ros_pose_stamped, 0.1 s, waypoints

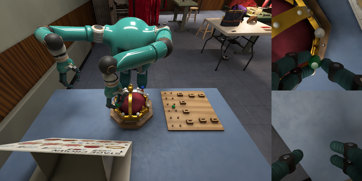R 494 -270 972, -1 0 -100, 94 -34 -1, 40, tips 0 -29 145, 12 28 146, -12 28 146. L 607 5 938, -1 0 -100, 86 -51 -1, 11, tips 0 14 146, 12 -16 147, -12 -11 146. Base. Camera 988 157 1421, -71 -10 -70, -12 99 -2
right_pose: {position: {x: 0.4943, y: -0.2697, z: 0.9724}, orientation: {x: -0.819, y: -0.573, z: 0.004, w: 0.001}}
right_gripper: {position: 0.0395}
right_thumb: {thumb_x: 0.0000, thumb_y: -0.0290, thumb_z: 0.1452}
right_index: {index_x: 0.0115, index_y: 0.0276, index_z: 0.1461}
right_middle: {middle_x: -0.0115, middle_y: 0.0277, middle_z: 0.1461}
left_pose: {position: {x: 0.6073, y: 0.0050, z: 0.9376}, orientation: {x: -0.869, y: -0.496, z: 0.003, w: 0.003}}
left_gripper: {position: 0.0105}
left_thumb: {thumb_x: 0.0000, thumb_y: 0.0142, thumb_z: 0.1458}
left_index: {index_x: 0.0115, index_y: -0.0160, index_z: 0.1467}
left_middle: {middle_x: -0.0115, middle_y: -0.0109, middle_z: 0.1461}
base: {forward: 0.0000, left: 0.0000, turn_left: 0.000}

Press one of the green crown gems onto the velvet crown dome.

right_pose: {position: {x: 0.4944, y: -0.2696, z: 0.9723}, orientation: {x: -0.819, y: -0.573, z: 0.004, w: 0.001}}
right_gripper: {position: 0.0397}
right_thumb: {thumb_x: 0.0000, thumb_y: -0.0291, thumb_z: 0.1451}
right_index: {index_x: 0.0115, index_y: 0.0277, index_z: 0.1461}
right_middle: {middle_x: -0.0115, middle_y: 0.0279, middle_z: 0.1460}
left_pose: {position: {x: 0.6076, y: 0.0051, z: 0.9363}, orientation: {x: -0.864, y: -0.503, z: 0.004, w: 0.004}}
left_gripper: {position: 0.0226}
left_thumb: {thumb_x: 0.0000, thumb_y: 0.0205, thumb_z: 0.1457}
left_index: {index_x: 0.0115, index_y: -0.0215, index_z: 0.1466}
left_middle: {middle_x: -0.0115, middle_y: -0.0183, middle_z: 0.1460}
base: {forward: 0.0000, left: -0.0005, turn_left: 0.000}
